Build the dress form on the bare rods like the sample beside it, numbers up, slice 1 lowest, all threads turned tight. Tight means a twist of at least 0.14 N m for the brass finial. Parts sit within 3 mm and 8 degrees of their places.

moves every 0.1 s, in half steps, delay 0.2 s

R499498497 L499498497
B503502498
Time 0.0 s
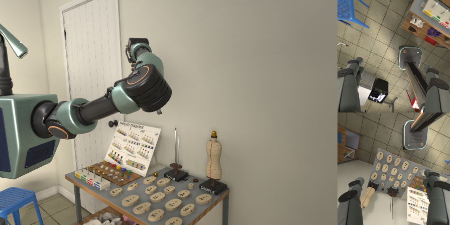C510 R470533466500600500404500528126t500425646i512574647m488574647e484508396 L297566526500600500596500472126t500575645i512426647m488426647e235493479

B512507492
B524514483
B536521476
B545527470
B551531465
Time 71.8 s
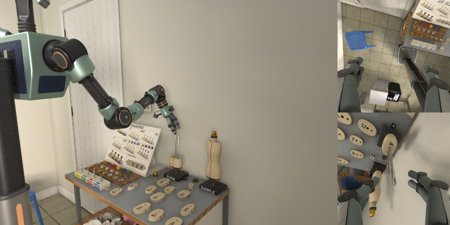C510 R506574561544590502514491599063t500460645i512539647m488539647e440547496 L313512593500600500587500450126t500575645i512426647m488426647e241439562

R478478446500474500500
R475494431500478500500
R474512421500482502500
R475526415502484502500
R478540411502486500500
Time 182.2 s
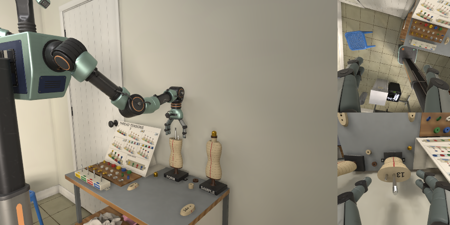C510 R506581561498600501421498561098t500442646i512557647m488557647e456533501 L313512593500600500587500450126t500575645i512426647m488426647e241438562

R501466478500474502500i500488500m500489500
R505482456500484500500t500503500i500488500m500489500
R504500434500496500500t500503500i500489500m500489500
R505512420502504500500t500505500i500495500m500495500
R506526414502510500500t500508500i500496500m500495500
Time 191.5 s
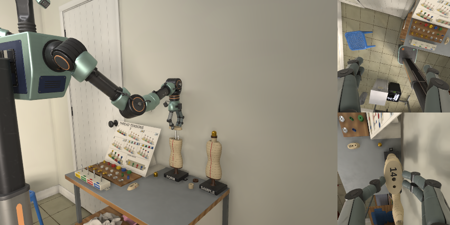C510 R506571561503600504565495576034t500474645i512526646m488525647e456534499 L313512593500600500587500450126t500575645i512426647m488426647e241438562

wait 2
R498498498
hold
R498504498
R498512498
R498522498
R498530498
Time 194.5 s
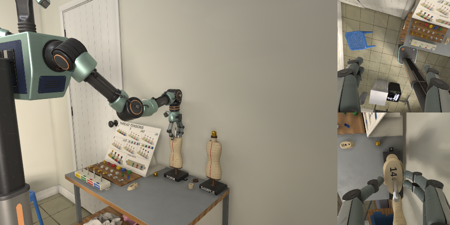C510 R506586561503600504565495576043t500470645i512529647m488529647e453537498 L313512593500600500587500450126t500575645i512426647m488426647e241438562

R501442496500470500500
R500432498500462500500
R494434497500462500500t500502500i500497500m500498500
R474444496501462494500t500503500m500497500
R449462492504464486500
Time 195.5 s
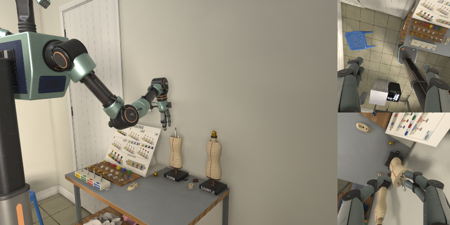C510 R490571555514599509516489598046t500468646i512530647m488531647e449544488 L313512593500600500587500450126t500575645i512426647m488426647e241438562

R438578460498468486500
R441584466500466486500
R444582471504466485500
R440586470506466485500
R440586468508466485500
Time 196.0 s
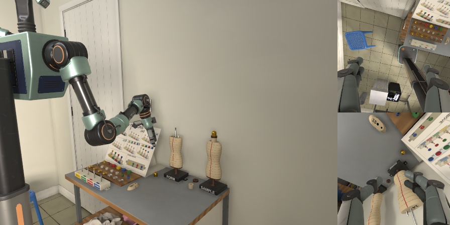C510 R474592544524596514484490598047t500467645i512531647m488531647e428556469 L313512593500600500587500450126t500575645i512426647m488426647e241438562

R442586469510466485500
R442588469510464485500
R441592466510464485500
R442588469512464486500
R444582469512466488500
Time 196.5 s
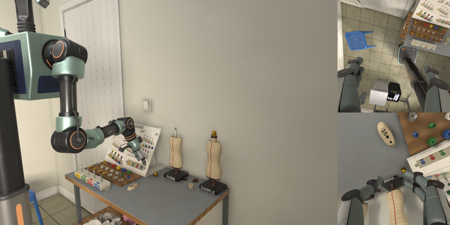C510 R458615537530590530452487587047t500467645i512531647m488531647e405558451 L313512593500600500587500450126t500575645i512426647m488426647e241438562

R454568472512468490500
R471542481507480493500
R491514493
hold
hold
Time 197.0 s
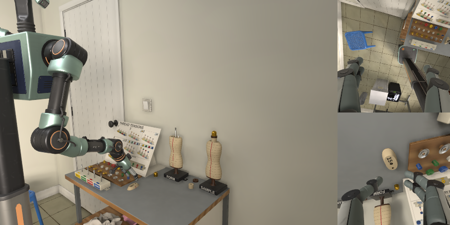C510 R447631531529585545431486571047t500467645i512531647m488531647e394554440 L312512593500600500587500450126t500575645i512426647m488426647e241438562

hold
hold
R500500500
R502500500
hold
hold
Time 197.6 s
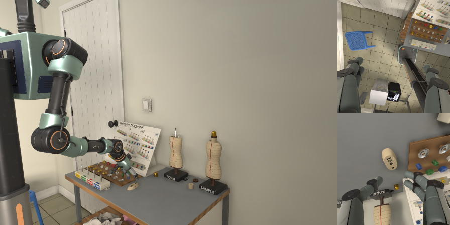C510 R447632531529585544431486571047t500467645i512531647m488531647e394554441 L313512593500600500587500450126t500575645i512426647m488426647e241438562

hold
R500512498502498502500
R500526498
R500538498
R500542498
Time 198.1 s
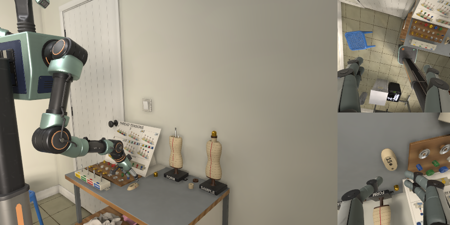C510 R447634532528585545431485571047t500467645i512531647m488531647e394554441 L313512593500600500587500450126t500575645i512426647m488426647e241438562

R500538498
R500528498t500504500i500496500m500495500
R498518498t500512500i500488500m500488500
R498510498t500512500i500488500
Rt500502500i500498500m500498500
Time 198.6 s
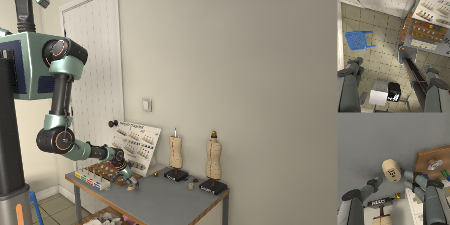C510 R447643532528585545431485571043t500470645i512529647m488528647e396555444 L313512593500600500587500450126t500575645i512426647m488426647e241438562

R500504498t500505499i500496499m500496499
Rt500508497i500493497m500494497
Rt500510497i500491497m500492497
Rt500509497i500490497m500494498
hold
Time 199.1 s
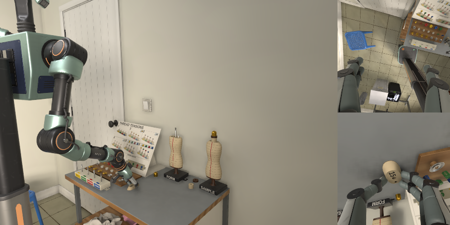C510 R447643532528585545431485571025t500478645i512522646m488517645e396556445 L312512593500600500587500450126t500575645i512426647m488426647e241438562

R498498498
R498484498
R502466500t500506499i500491498m500500501
R513448506500512500500t500503500i500493499m500503502
R525438510500526500500t500502500i500494499m500504502
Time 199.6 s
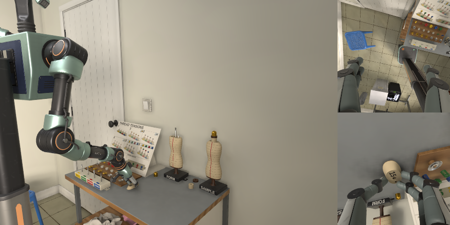C510 R447641532528585545431485571022t500479644i512523646m488513644e396555444 L313512593500600500587500450126t500575645i512426647m488426647e241438562

R534430516500536500500m500503501
R539424520500540500500
R543424521500540500500t500505499i500493498m500499500
R543426521500538500500t500504499
R541428521500538500500
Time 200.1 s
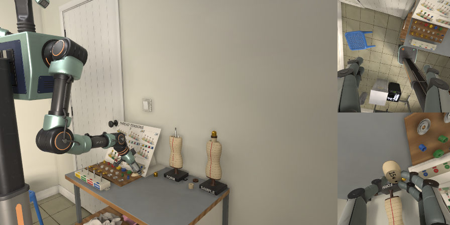C510 R455624535538585536452485587025t500478645i512523647m488517646e395556446 L313512593500600500587500450126t500575645i512426647m488426647e241438562

R541426521500540500500t500505498
R540426518500540500500t500504499
R538428518500538500500
R540426518500540500500
R540426518500540500500
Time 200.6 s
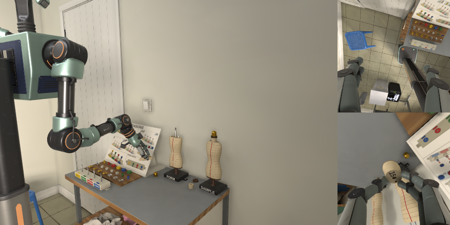C510 R466605541548585521485484598024t500478645i512523647m488515646e398559458 L313512593500600500587500450126t500575645i512426647m488426647e241438562

R540428518500538500500
R540426518500538500500
R538428516500538500500
R540426518500538500500
R545424521500538500500
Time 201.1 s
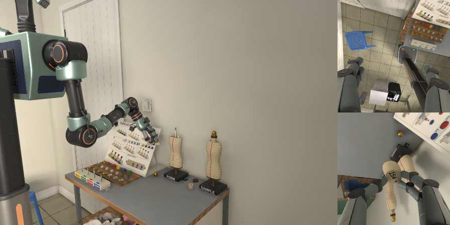C510 R476586546552585503520484597024t500478645i512522647m488515646e406560476 L313512593500600500587500450126t500575645i512426647m488426647e241438562

R547430522500536500500
R555440525500536500500
R562446528500538500500
R570460533500538498500
R571474536500538498500
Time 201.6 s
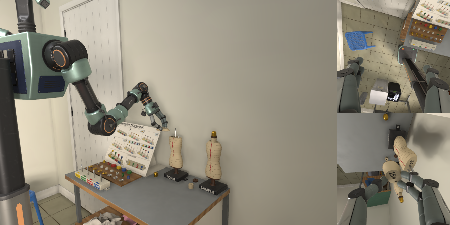C510 R489569552551585485552484584024t500478645i512522647m488515646e422554496 L313512593500600500587500450126t500575645i512426647m488426647e241438562

R565496537500538500500t500505499
R550514532502536502500t500506498i500492498m500499499
R526518516502522500500t500507498i500491498m500498499
R508512503t500508497i500490497m500498499
Rt500507498i500491498m500499500
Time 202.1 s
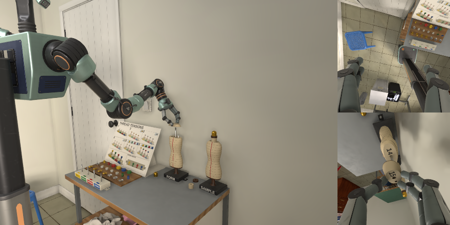C510 R505566561542585469577485562023t500479645i512523647m488515645e438538513 L313512593500600500587500450126t500575645i512426647m488426647e241439562

Rt500503499i500493498m500502501
hold
hold
Rt500504499
hold
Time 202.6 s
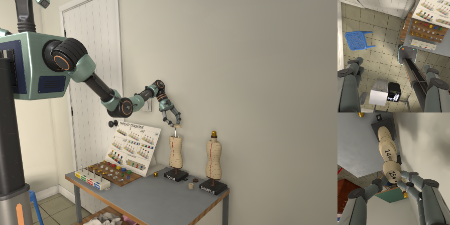C510 R505568561543585469577484561024t500478645i512523647m488515646e439537514 L313511593500600500587500450126t500575645i512426647m488426647e241439562

R500500498
R500500498498502500500
R498504498
R498506498
R500510498
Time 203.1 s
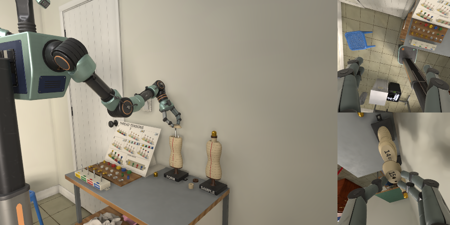C510 R505568561542585468578484561024t500478645i512522647m488515646e439537514 L313512593500600500587500450126t500575645i512426647m488426647e241439562

R500510498
R501508496
R501504496
hold
hold
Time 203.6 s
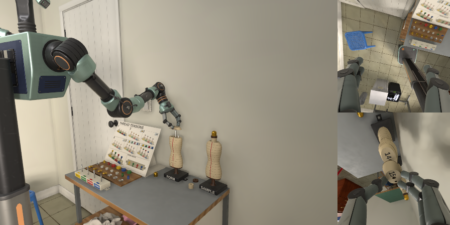C510 R505571561542585468578484561024t500478645i512522647m488515646e439537514 L313512593500600500587500450126t500575645i512426647m488426647e241439562

hold
hold
hold
R499498496
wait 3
R500508498
R500520498
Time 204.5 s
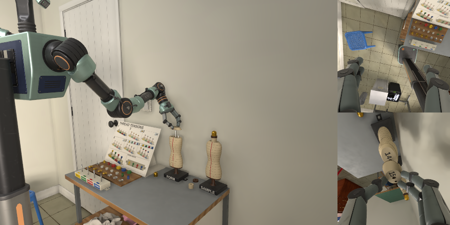C510 R505571561542585468578484561024t500478645i512522647m488515646e439537514 L313512593500600500587500450126t500575645i512426647m488426647e241439562

R498532498
R498538498500500500500
R501536496
R501530496
R500520498500500500500
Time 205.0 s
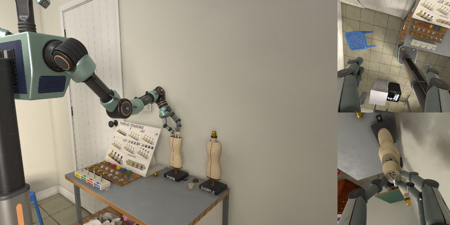C510 R505578561542584467578485561024t500478645i512522647m488515646e438538514 L313512593500600500587500450126t500575645i512426647m488426647e241439562

R498514498t500503499i500495499
Rt500501500i500498500
Rt500499500i500501500m500501500
R500498498t500498500i500502500m500503500
Rt500496500i500503500m500504500
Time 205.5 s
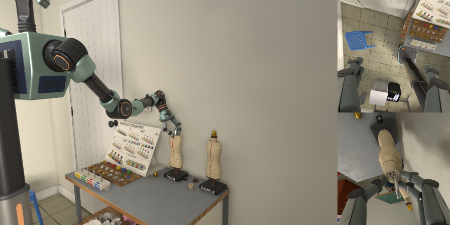C510 R505582561542584467578485561025t500478646i512523647m488515646e438539513 L313512593500600500587500450126t500575645i512426647m488426647e241439562

Rt500495500i500504500m500505500
Ri500502500m500508501
Rt500498500
hold
Ri500500499m500503500
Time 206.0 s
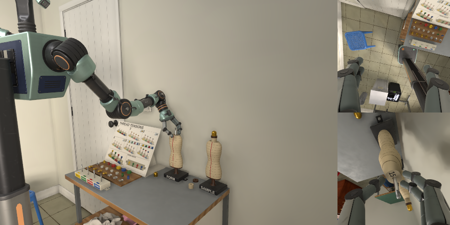C510 R505583561542584467578485561036t500472646i512527647m488523646e438539513 L313512593500600500587500450126t500575645i512426647m488426647e241439562

hold
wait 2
R501492496t500496500i500504500m500504500
R501484496500498500500m500505500
R499470496500484500500t500496500m500504500
R499458496500470500500i500502500
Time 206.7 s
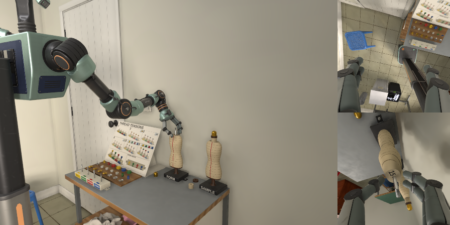C510 R505582561542584467578485561041t500470646i512528646m488528647e438539513 L313512593500600500587500450126t500575645i512426647m488426647e241438562

R499450494500462500500
R501448492500462500500t500503500i500498500m500497500
R506452489500462500500t500504499
R511462483502464502500t500503500
R517472472501464504500t500504500i500497500m500497500
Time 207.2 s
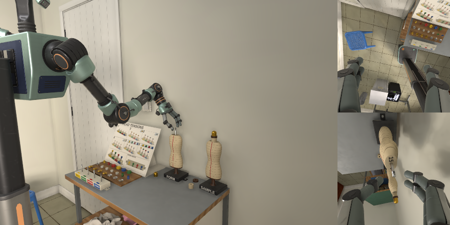C510 R505570561550585481558485580044t500469646i512530646m488530647e436543508 L313512593500600500587500450126t500575645i512426647m488426647e241439562

R518482462501464504500t500500501i500499500m500499500
R517494456501466504500t500499500
R516504450501466506500
R516514448499466506500
R516524450499466506500
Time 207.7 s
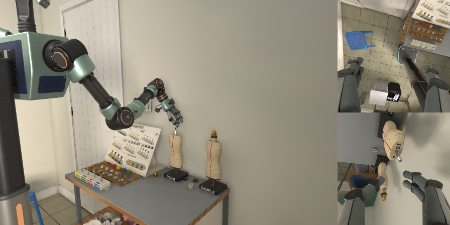C510 R510566553550586498529485595040t500471646i512528646m488527647e443547493 L313512593500600500587500450126t500575645i512426647m488426647e241439562

R513532454499466508500
R513538456499464508500
R515546460499464508500
R514552462499464508500
R515552470499466508500
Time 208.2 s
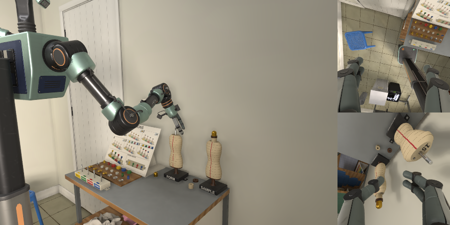C510 R513574542543589512498487599040t500471645i512528646m488527647e453544469 L313512593500600500587500450126t500575645i512426647m488426647e241438562

R514554474497464508500
R516556478495462505500
R517558480493462505500
R517558482493462505500
R517558482493462505500
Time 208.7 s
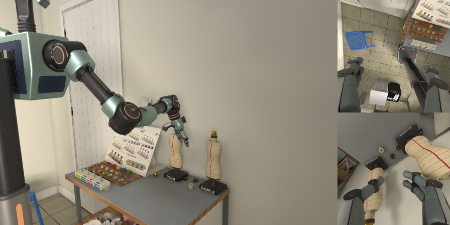C510 R517589535532592521467490594040t500471645i512528646m488527647e457539455 L313512593500600500587500450126t500575645i512426647m488426647e241438562

R515558484491462505500
R515554484491462503500
R515554484491462503500
R512550486492464501500
R510546487490468500500
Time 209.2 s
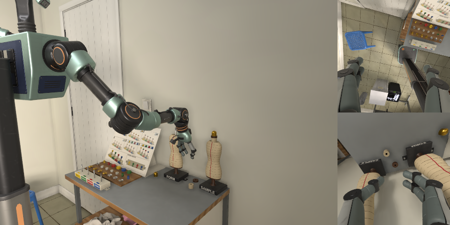C510 R522604531520595523437494577040t500471645i512528646m488527647e457539458 L313511593500600500587500450126t500575645i512426647m488426647e241438562

R508542487492472499500
R506534489492476499500
R504526490494482499500
R503512494
hold
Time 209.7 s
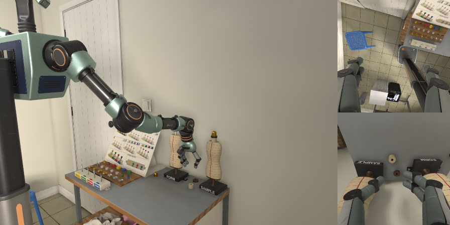C510 R524616528513597520419499559040t500471645i512528646m488527647e457540465 L313512593500600500587500450126t500575645i512426647m488426647e241438562

hold
hold
R498498498
R498498498500498500500
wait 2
R498498500
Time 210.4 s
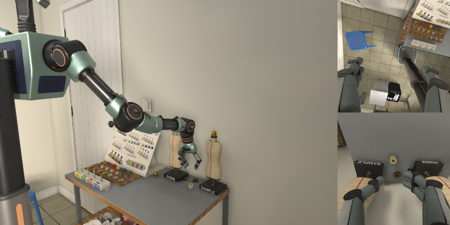C510 R525617528513597520418499557040t500471645i512528646m488527647e457540467 L313512593500600500587500450126t500575645i512426647m488426647e241438562

R498508500e498512502 L496508497e502506500
R498524500e498528500 L496526497e502524500
R498540498e498542500 L498542498e502540502
R498548498e497546504 L498550498e499552506
R498550500e497546506 L498550498e497554508
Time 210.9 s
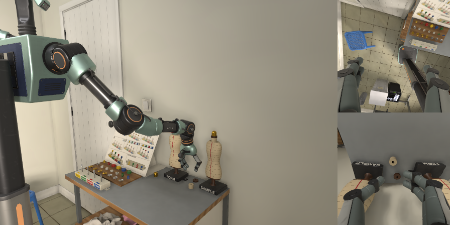C510 R524621528513597520417499556040t500471645i512528646m488527647e457543467 L313515593500600500587500450126t500575645i512426647m488426647e241441562

R498544500e499544504 L496544497e500546502
R498530498e501542496 L496532497e506528491
R501512496
hold
hold
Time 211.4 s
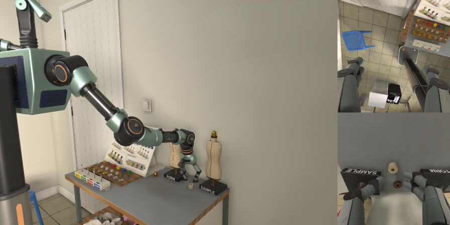C510 R524632528513597520417499556040t500471645i512528646m488527647e457555467 L313527593500600500587500450126t500575645i512426647m488426647e241453562

hold
hold
R498520502500502498500
R496540501
R496546501
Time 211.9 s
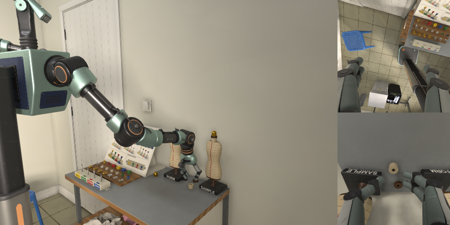C510 R525632528513597520417499556040t500471645i512528646m488527647e457555467 L313526593500600500587500450126t500575645i512426647m488426647e241453562

R500538500t500504500i500496500m500496500
R498528498t500512500i500488500m500488500
R500516498t500512500
Rt500502500i500499500m500498500
Rt500505498i500496499m500496499
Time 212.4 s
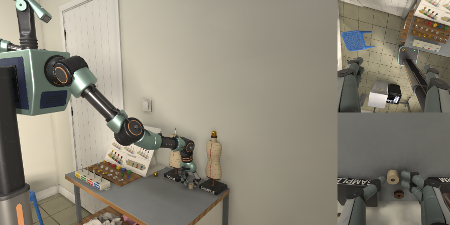C510 R524643528513597520418500557027t500478646i512521647m488521647e456556473 L313526593500600500587500450126t500575645i512426647m488426647e241453562

R498500498t500509497i500493498m500494498
Rt500512496i500490497m500491497
R498498500
Rt500509497
R498496500
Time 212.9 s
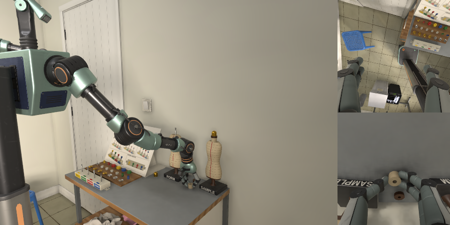C510 R524643528514597520418500557018t500483645i512518646m488516646e456556474 L313526593500600500587500450126t500575645i512426647m488426647e241453562

R498480498
R498462498
R493442503
R489424508
R484410514
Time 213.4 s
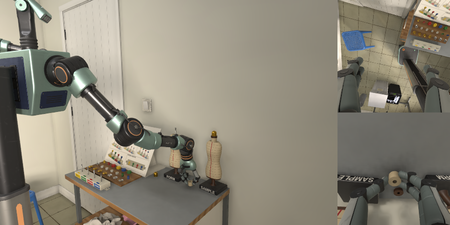C510 R524638528514597520418500557018t500483645i512518646m488516646e456557471 L313526593500600500587500450126t500575645i512426647m488426647e241453562

R481400517500500500500
R479396519
R479394517
R479390517
R477392517
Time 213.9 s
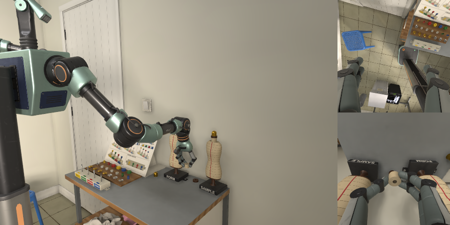C510 R520614533515597520418501557017t500483645i512518646m488516646e458554461 L313526593500600500587500450126t500575645i512426647m488426647e241453562

R478390521
R478392523
R478398527
R476402535
R477414545
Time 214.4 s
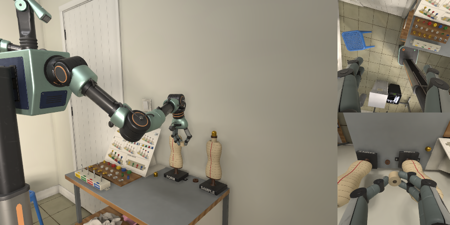C510 R514586538514597520418500557017t500483645i512518646m488516646e464548460 L313526593500600500587500450126t500575645i512426647m488426647e241453562

R475426555
R476442563
R475460567
R478486563
R481504556
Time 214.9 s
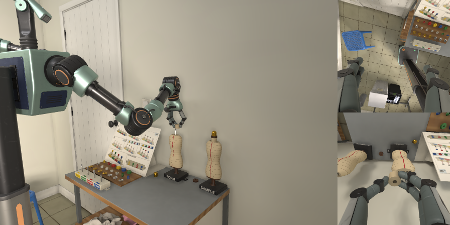C510 R508566552514597520418500557017t500483645i512518646m488516646e465547478 L313526593500600500587500450126t500575645i512426647m488426647e241453562

R489510533
R496508510
hold
hold
hold
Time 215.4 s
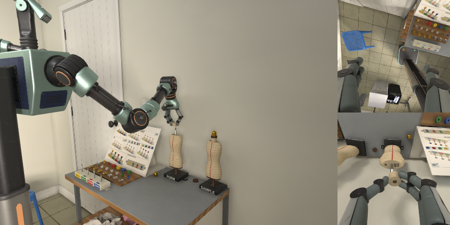C510 R505567562514597520418500557017t500483645i512518646m488516646e459549492 L313527593500600500587500450126t500575645i512426647m488426647e241454562

hold
R505502497499500506500
R509504493496500510500
R507504493497500508500
R503502494
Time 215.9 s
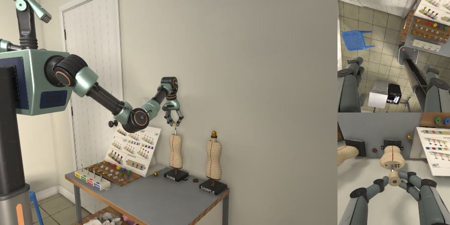C510 R506568562511597519418498557017t500483645i512518646m488516646e460549492 L313527593500600500587500450126t500575645i512426647m488426647e241453562

R499504496
R498506498
R498510498
R498510498
R498508498
